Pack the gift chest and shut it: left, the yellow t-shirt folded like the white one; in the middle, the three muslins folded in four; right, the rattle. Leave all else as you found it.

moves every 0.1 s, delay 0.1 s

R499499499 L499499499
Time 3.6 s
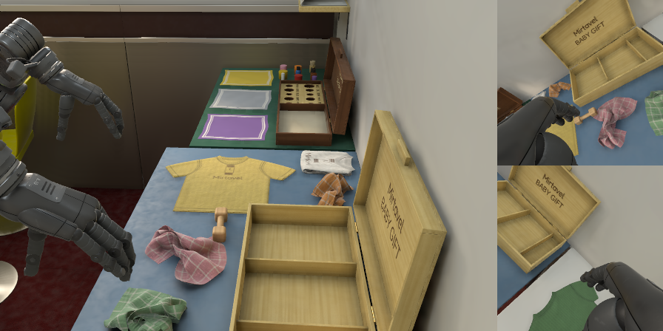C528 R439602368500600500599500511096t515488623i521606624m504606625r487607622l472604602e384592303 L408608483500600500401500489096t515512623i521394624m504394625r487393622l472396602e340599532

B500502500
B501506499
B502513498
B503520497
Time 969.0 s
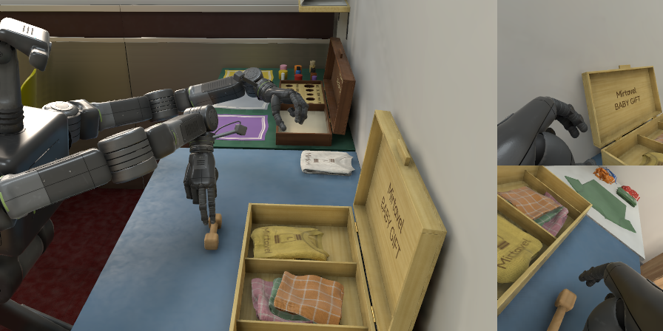C528 R469669506507600500496500400096t515488623i524606624m506607625r490540566l479539560e432610462 L522635560516563424424557531037t515479624i524427625m506427625r490459566l479461560e423639607

Ri500510496m498514496
Ri501512493m500512495
Ri501511494m500510496
Ri501510494m500507497
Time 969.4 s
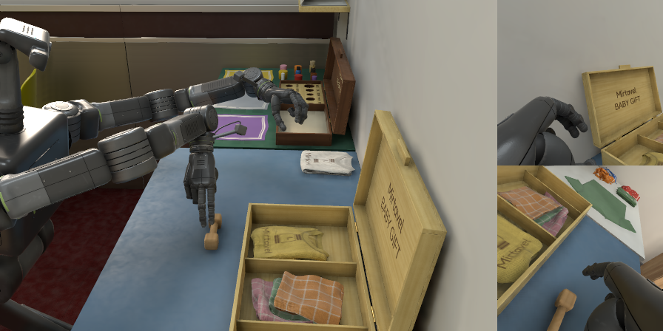C528 R469669506507600500496500400096t514474616i524621617m504626619r490540566l479539560e432610462 L522635560516563424424557531037t515479624i524427625m506427625r490459566l479461560e423639607

Ri501509494m500505499
Rm500504499
Ri500503497m500504499
Rm500505498
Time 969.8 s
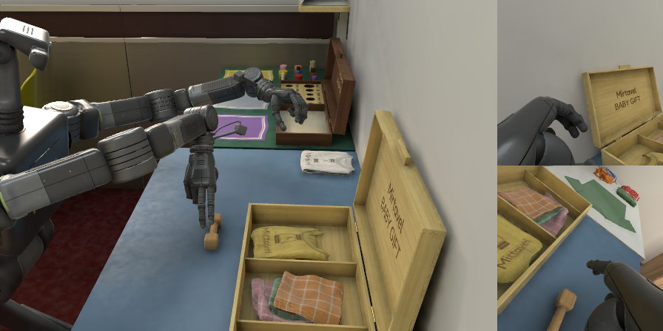C528 R469669506507600500496500400096t513473616i525631610m504633617r490540566l479539560e432610462 L522635560516563424424557531037t515479624i524427625m506427625r490459566l479461560e423639607

Ri500502498m500504498
Ri500505496
Ri500505496
R499501499i500503498
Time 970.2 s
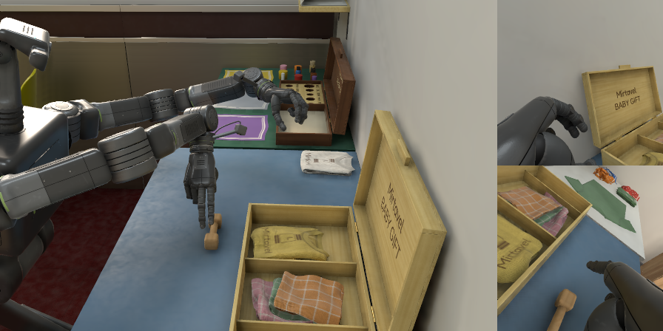C528 R469669506507600500496500400096t513473616i524630610m504637615r490540566l479539560e432610462 L522635560516563424424557531037t515479624i524427625m506427625r490459566l479461560e423639607

R500505500i500499500
R500510502i500498501
R500514503e502516508
R500518502e502518505
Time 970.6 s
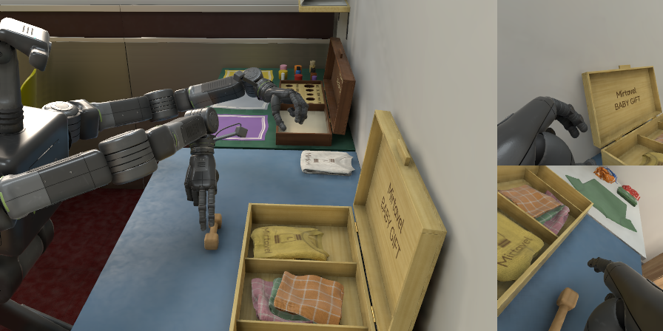C528 R469672506507600500496500400096t513473616i524631609m504638615r490540566l479539560e432614464 L522635560516563424424557531037t515479624i524427625m506427625r490459566l479461560e423639607

R500521501e503522505
R500521500e503524504
R499522500
R499520499
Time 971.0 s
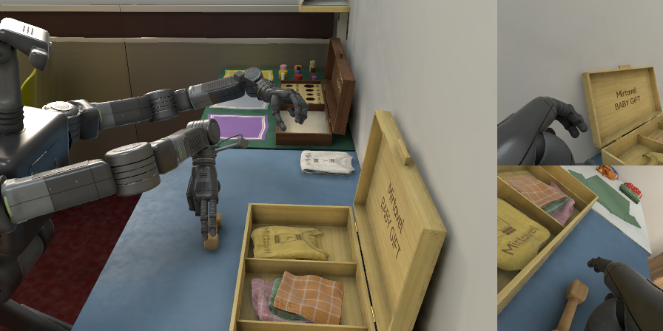C528 R469680507507600500496500400096t513473616i524631609m504638615r490540566l479539560e433620464 L522635560516563424424557531037t515479624i524427625m506427625r490459566l479461560e423639607

R499516499499500499500e500518503
R498511499
R498508499
R499503499
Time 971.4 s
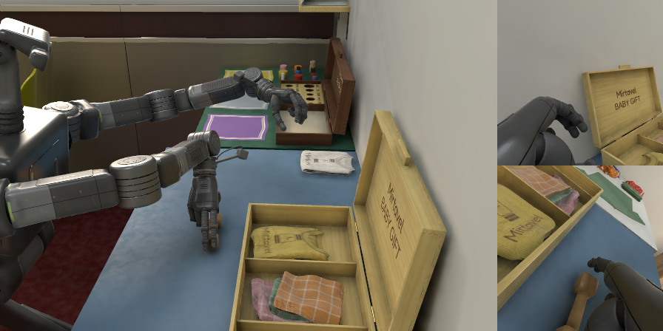C528 R469688507507600499496499400096t513473616i524631609m504638615r490540566l479539560e434627464 L522635560516563424424557531037t515479624i524427625m506427625r490459566l479461560e423639607

Rt501504503
hold
hold
hold
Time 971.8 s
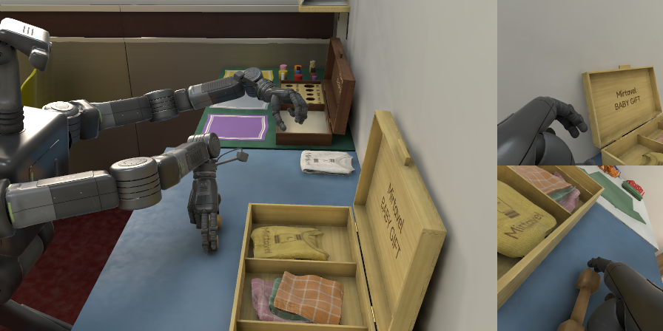C528 R469689507508600499496499400096t514476618i524631609m504638615r490540566l479539560e433628464 L522635560516563424424557531037t515479624i524427625m506427625r490459566l479461560e423639607

hold
R498498499
hold
R499498499
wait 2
Rt501510504i499495504m500491505
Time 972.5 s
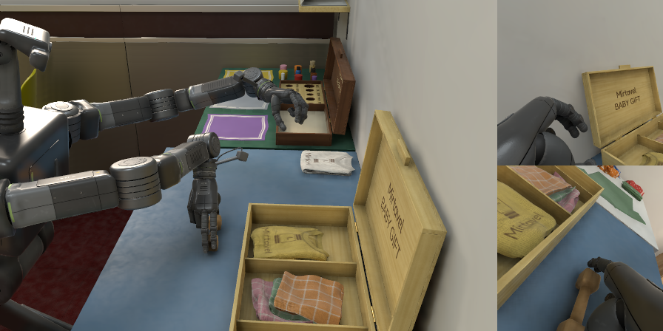C528 R469688507508600499496499400096t514476618i524631609m504638615r490540566l479539560e433627464 L522635560516563424424557531037t515479624i524427625m506427625r490459566l479461560e423639607

Rt502516506i498495504m499487507
Rt502518506i498494505m499487507
Rt502519506i497493505m499486506
Ri498490507
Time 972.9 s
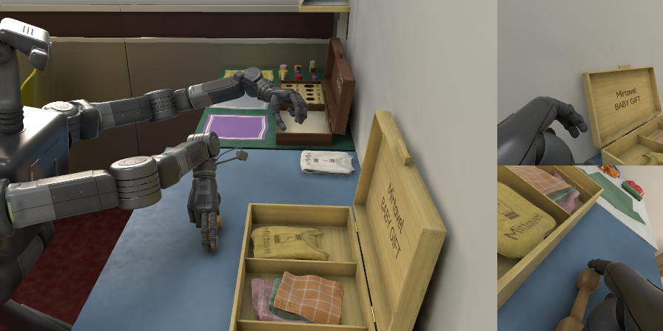C528 R469688507508600499496499400096t517482620i522631610m503629619r490540566l479539560e433627464 L522635560516563424424557531037t515479624i524427625m506427625r490459566l479461560e423639607

hold
Rt498516505m501490505
R499504499500500501500i500492505m501491504
Rt497516505
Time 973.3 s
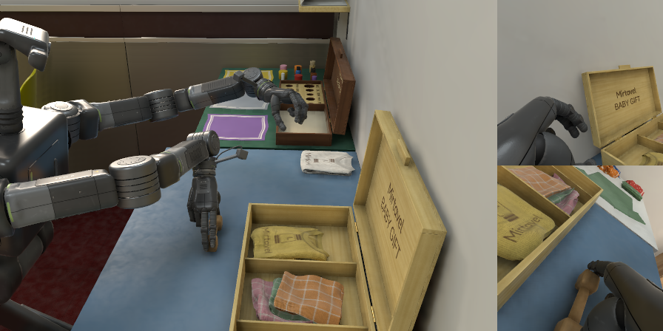C528 R469687507508600499496500400096t517483621i521629612m503626621r490540566l479539560e434627464 L522635560516563424424557531037t515479624i524427625m506427625r490459566l479461560e423639607

hold
hold
R498503500
R498501500
R498499500
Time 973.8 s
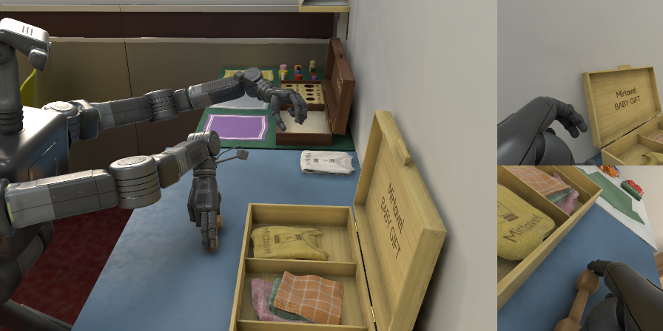C528 R469687507507600499495500400096t516485622i522628612m503626621r490540566l479539560e433627464 L522635560516563424424557531037t515479624i524427625m506427625r490459566l479461560e423639607

R498496500
R498493499
R499492499
R499492499
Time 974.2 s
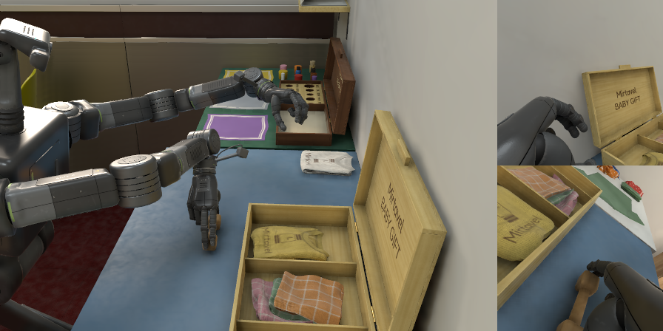C528 R469685507507600499496500400096t515486623i522627613m503625621r490540566l479539560e434626464 L522635560516563424424557531037t515479624i524427625m506427625r490459566l479461560e423639607

R499493499
R499493499e498493502
R499495499
R499496499
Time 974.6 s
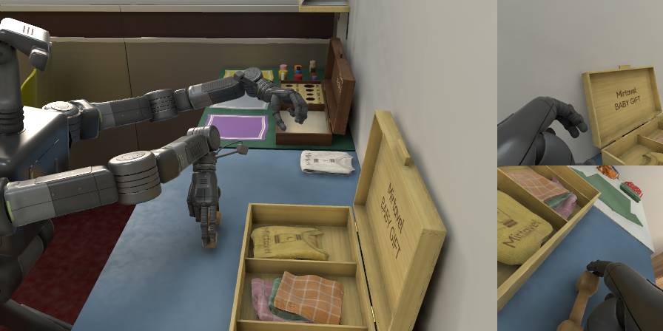C528 R469683507507600499496500400096t515486623i522626613m503625621r490540566l479539560e433624464 L522635560516563424424557531037t515479624i524427625m506427625r490459566l479461560e423639607

hold
hold
hold
R497498495500498500500
R496496490500496500500
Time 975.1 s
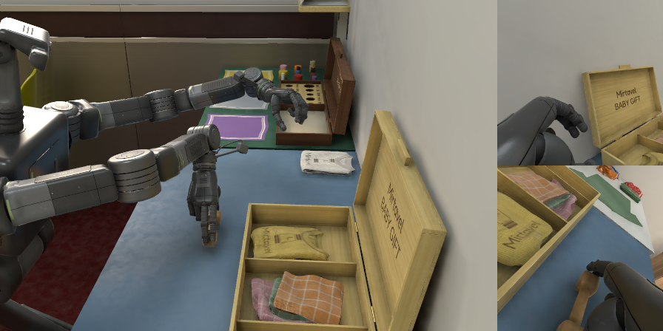C528 R469683507507600499497500400096t515486623i522626613m503625621r490540566l479539560e433623463 L522635560516563424424557531037t515479624i524427625m506427625r490459566l479461560e423639607

R494493483500494500500
R493491478501492500500
R492490473501489500500
R492489469500487500500
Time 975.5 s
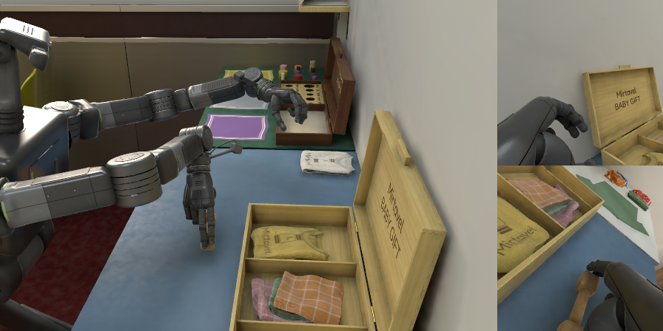C528 R467680499507600501509500400096t515486623i522626613m503625621r490540566l479539560e436619451 L522635560516563424424557531037t515479624i524427625m506427625r490459566l479461560e423639607

R493489467500486500500
R495490467500486500500e498480464
R496490468500485501500e494472469
R496491469499486501500e490467471
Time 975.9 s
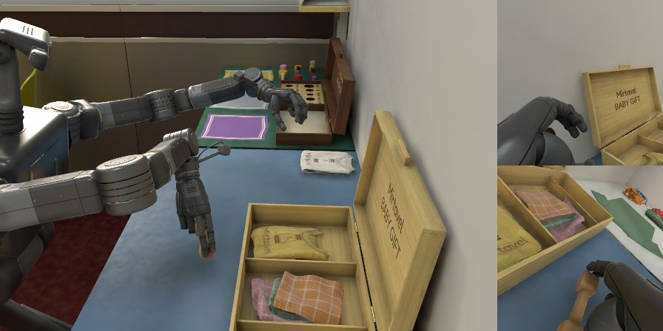C528 R465676487507600502527500404096t515486623i522626613m503625621r490540566l479539560e436613438 L522635560516563424424557531037t515479624i524427625m506427625r490459566l479461560e423639607

R496491470499486501500e490476470
R496492470500486500500e490484467
R497492470500486500500e489489463
R497493469500486501500
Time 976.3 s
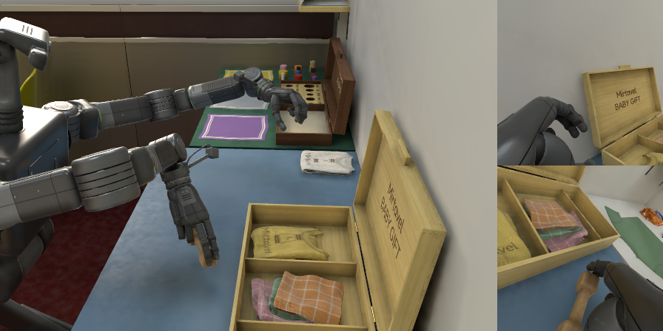C528 R464673474506600503546500411096t515487623i522626613m503625621r490540566l479539560e432603425 L522635560516563424424557531037t515479624i524427625m506427625r490459566l479461560e423639607

R498491469499486501500
R498492469499487500500
R498491468500486500500
R499491466500486500500
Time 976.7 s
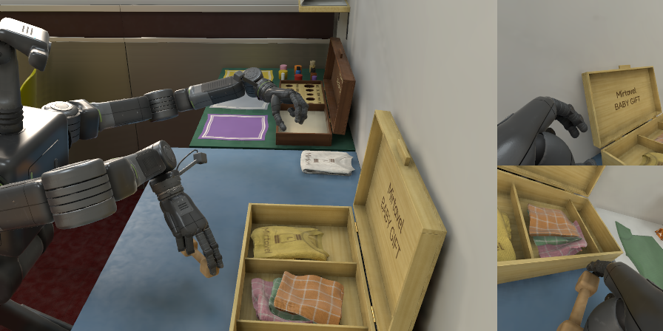C528 R463670460504600504565500424096t515487623i522626613m503625621r490540566l479539560e424599404 L522635560516563424424557531037t515479624i524427625m506427625r490459566l479461560e423639607

R502491464500486500500
R505491464500486500500
R507491463499485501500e473511461
R508490464499486500500e472510465
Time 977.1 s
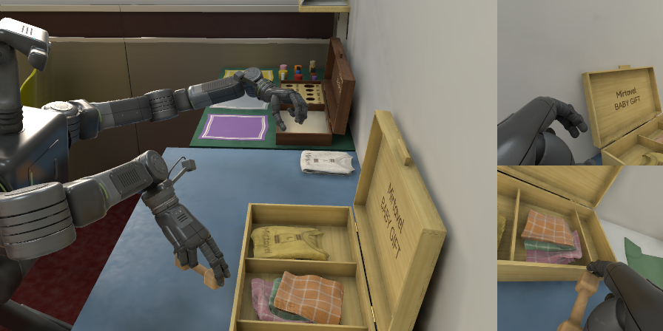C528 R466666445503600504580500440096t515487623i522626613m503625621r490540566l479539560e413601387 L522635560516563424424557531037t515479624i524427625m506427625r490459566l479461560e423639607

R510492465499486500500
R512492467499486500500
R513494469499487500500
R515495471499487500500
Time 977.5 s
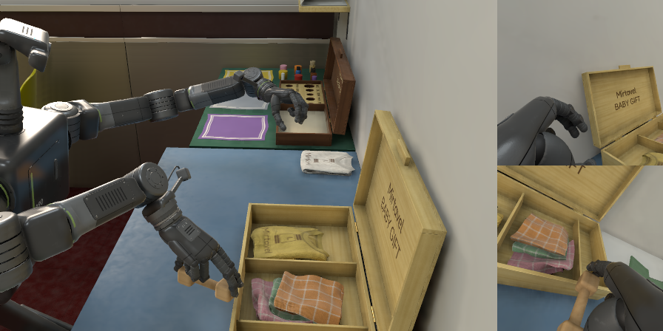C528 R470664433502600504589500455096t515487623i522626613m503625621r490540566l479539560e404604377 L522635560516563424424557531037t515479624i524427625m506427625r490459566l479461560e423639607

R519496472499487500500
R523496472499487500500
R526496474498488500500
R528496476498488500500
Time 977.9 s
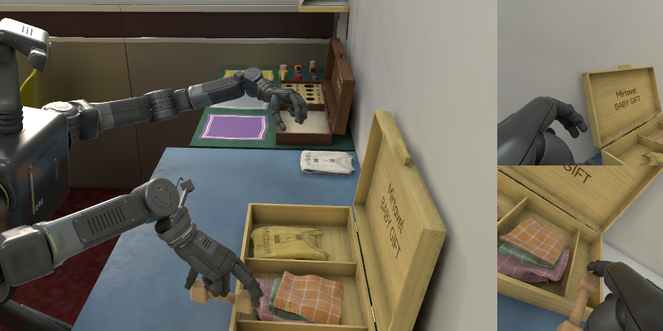C528 R479662421501600502596500473096t515487623i522626613m503625621r490540566l479539560e398608371 L522635560516563424424557531037t515479624i524427625m506427625r490459566l479461560e423639607

R529497481498490500500
R530498484498493500500e512499508
R531500489499495500500
R531502491499496500500
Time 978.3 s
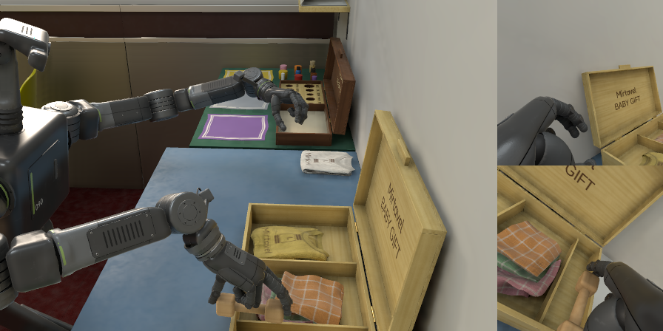C528 R494662413499600500599501486096t515487623i522626613m503625621r490540566l479539560e402609374 L522635560516563424424557531037t515479624i524427625m506427625r490459566l479461560e423639607

R532507491498497500500
R532507492498497499500
R529507494
R524507496499499499500
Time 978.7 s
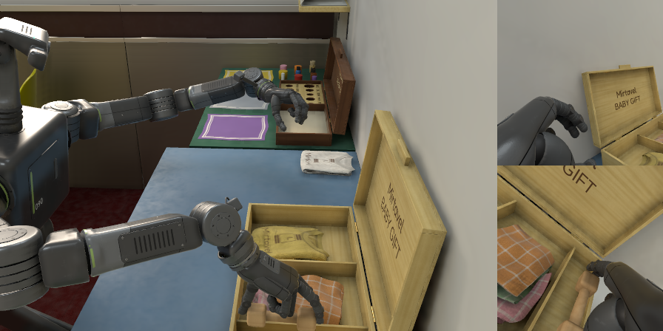C528 R506665410499600498600501490096t515487623i522626613m503625621r490540566l479539560e409611379 L522635560516563424424557531037t515479624i524427625m506427625r490459566l479461560e423639607

R518505497
R512503498
hold
hold
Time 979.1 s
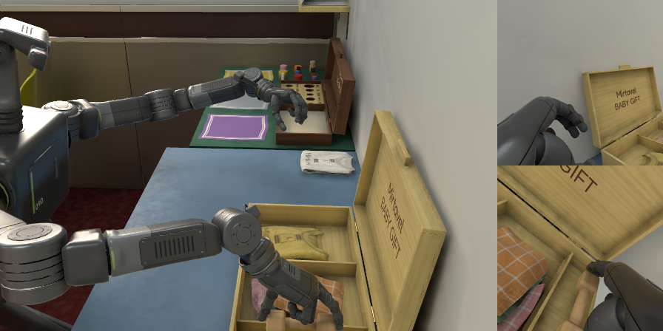C528 R514668409499600497600500491096t515487623i522626613m503625621r490540566l479539560e415614384 L522635560516563424424557531037t515479624i524427625m506427625r490459566l479461560e423639607

R499498500
hold
R499499500
R499501500499500500500
R499504500498500500500
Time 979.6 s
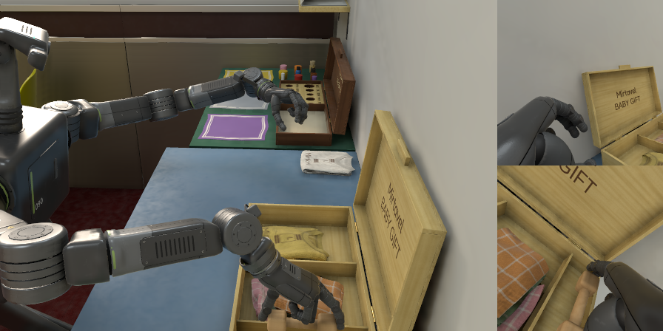C528 R514668409500600497600500491096t515487623i522626613m503625621r490540566l479539560e415614384 L522635560516563424424557531037t515479624i524427625m506427625r490459566l479461560e423639607

R499508501497500500500
R500512501496499500500
R500515502495499501500
R500517502494500501500
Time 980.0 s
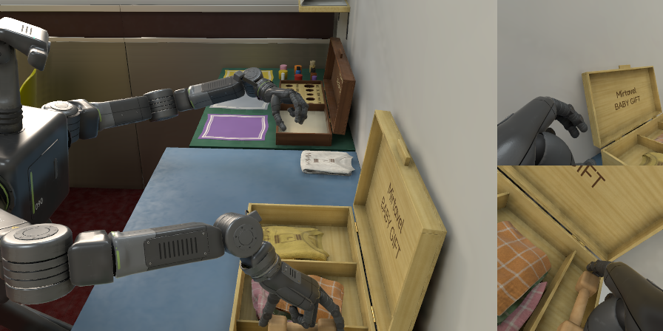C528 R514673409499600491600500492096t515487623i522626613m503625621r490540566l479539560e417615386 L522635560516563424424557531037t515479624i524427625m506427625r490459566l479461560e423639607

R500516501495500500500
R500513502496500500500
R499510501497500500500e505499506
R499506500497500500500e504499505
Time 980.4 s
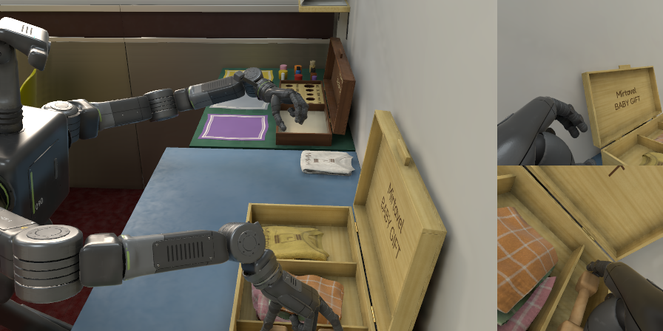C528 R514679410498599485600500492096t515487623i522626613m503625621r490540566l479539560e419616388 L522635560516563424424557531037t515479624i524427625m506427625r490459566l479461560e423639607

hold
hold
hold
R499500500
R499502500
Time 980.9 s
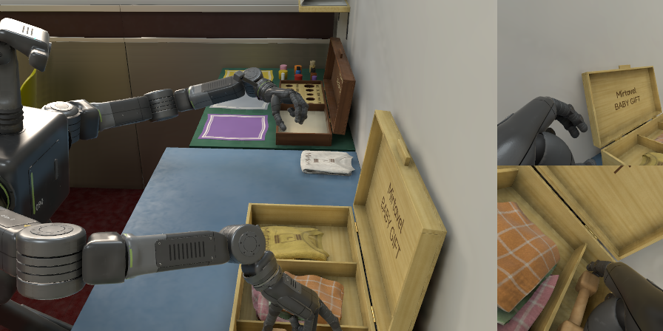C528 R514680410499599483600500491096t515487623i522626613m503625621r490540566l479539560e419616388 L522635560516563424424557531037t515479624i524427625m506427625r490459566l479461560e423639607

R499503500
R498503500
R498504500
R498504499
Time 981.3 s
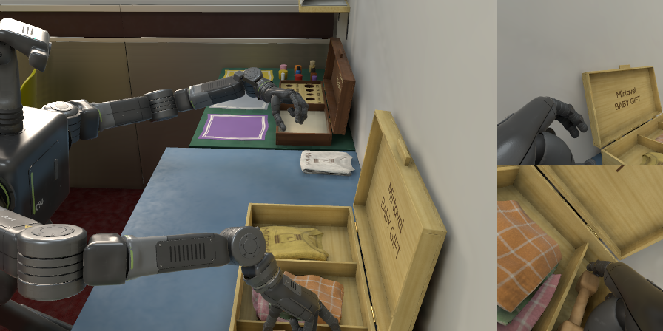C528 R514681410499599483600500492096t515487623i522626613m503625621r490540566l479539560e419617388 L522635560516563424424557531037t515479624i524427625m506427625r490459566l479461560e423639607

R499504499
R499503499
R499503500
R499499499
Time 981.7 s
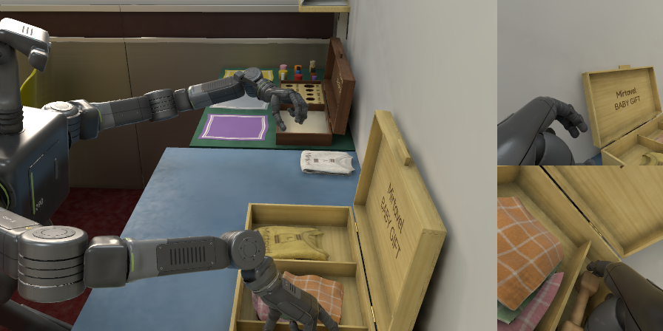C528 R514683410499599483600500491096t515486623i522626613m503625621r490540566l479539560e419617389 L522635560516563424424557531037t515479624i524427625m506427625r490459566l479461560e423639607

hold
hold
hold
hold
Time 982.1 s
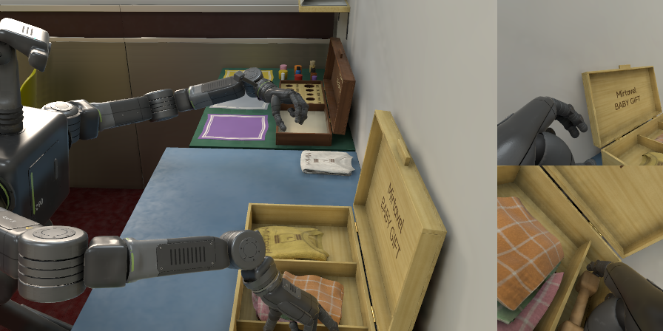C528 R514683410499599483600500492096t515486623i522626613m503625621r490540566l479539560e419617388 L522635560516563424424557531037t515479624i524427625m506427625r490459566l479461560e423639607

hold
Rt497489495i501506495m500511494
Rt497484493i502505496m500513493
Rt497483491i502505496m500513492
Rt499491495i502505496m501507496
Rt500494497i501503498m501501500
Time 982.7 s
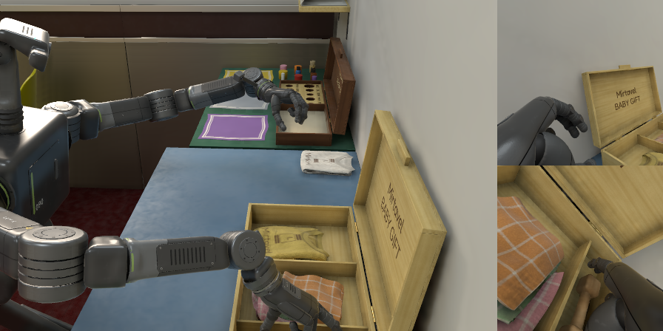C528 R514683410499599483600500492096t512474617i524632609m503639614r490540566l479539560e419617388 L522635560516563424424557531037t515479624i524427625m506427625r490459566l479461560e423639607

Rt501500500
Rt500501500m500498501
hold
Rt500501501
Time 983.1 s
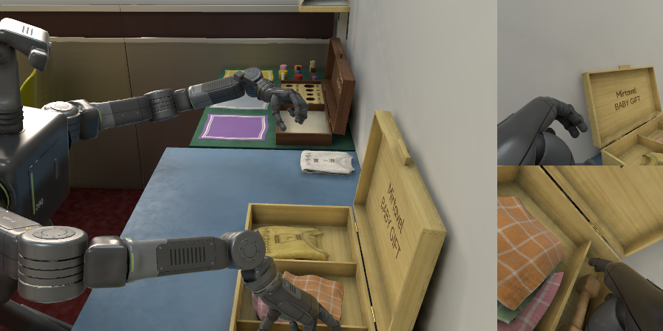C528 R514683410499599483600500492096t512473616i524634607m504638615r490540566l479539560e419617388 L522635560516563424424557531037t515479624i524427625m506427625r490459566l479461560e423639607

hold
hold
R499496500
R499492500
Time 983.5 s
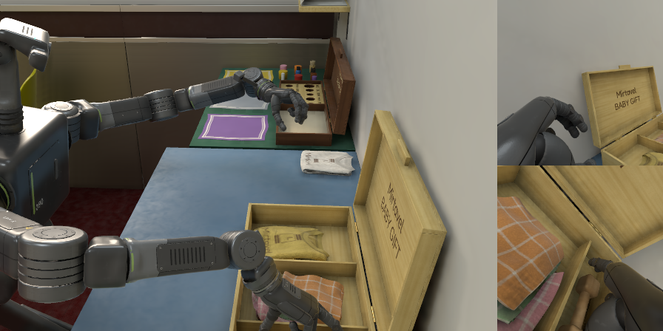C528 R514683410499599483600500491096t513476618i524634607m504638615r490540566l479539560e419617388 L522635560516563424424557531037t515479624i524427625m506427625r490459566l479461560e423639607

R499486500501500500500
R498482500
R498477499502500499500
R498474499503500499500
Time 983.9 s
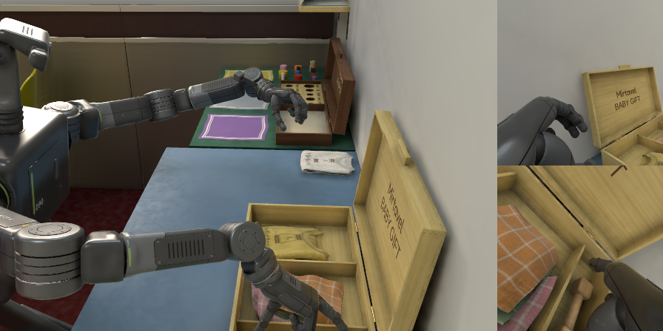C528 R514676410499599485600500492096t513476618i524634607m504638615r490540566l479539560e418615388 L522635560516563424424557531037t515479624i524427625m506427625r490459566l479461560e423639607

R498473496505500498500
R498474495507500498500
R498476495508500497500
R497480495507500497500
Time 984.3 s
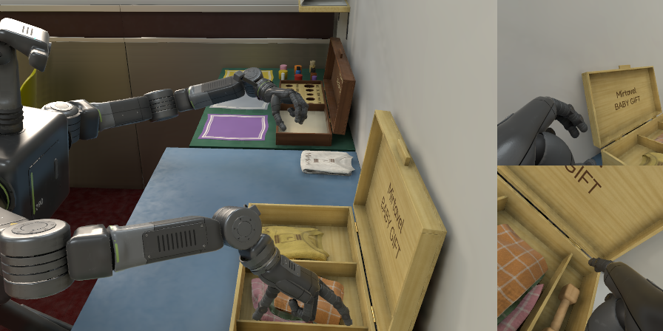C528 R514665409502600494600498491096t513475618i524634607m504638615r490540566l479539560e415612384 L522635560516563424424557531037t515479624i524427625m506427625r490459566l479461560e423639607

R497485496505500497500
R498490497504500498500
R499494498
hold
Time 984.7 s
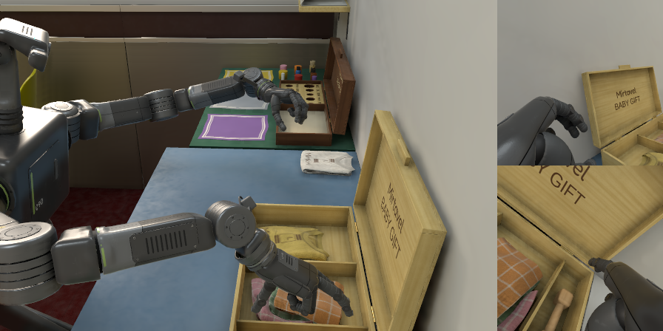C528 R514661408505600499600495491096t513475617i524634607m504638615r490540566l479539560e412612382 L522635560516563424424557531037t515479624i524427625m506427625r490459566l479461560e423639607

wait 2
R498499500
hold
Rt518510504i501501499m500501500r500500501
Rt551542502i501503496m500505497r499500517l501498505
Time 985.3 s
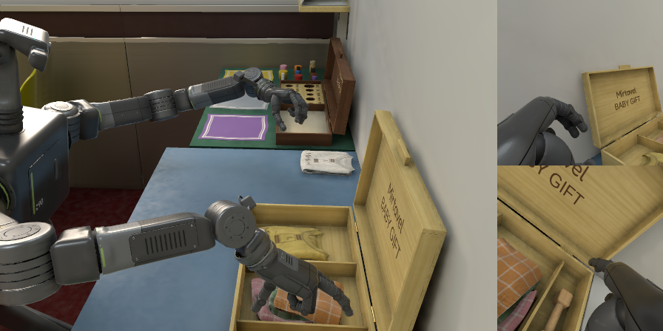C528 R513661408505600499600495491096t513475617i524634607m504638614r490540566l479539560e412612382 L522635560516563424424557531037t515479624i524427625m506427625r490459566l479461560e423639607

Rt563576485i501505495m500510492r496526548l496507529
Rt539596463i502508491m501512489r492578545l487541543
Rt494588455m501510491r494597513l478576522
Rt476555469m500505495r496573482l486573494
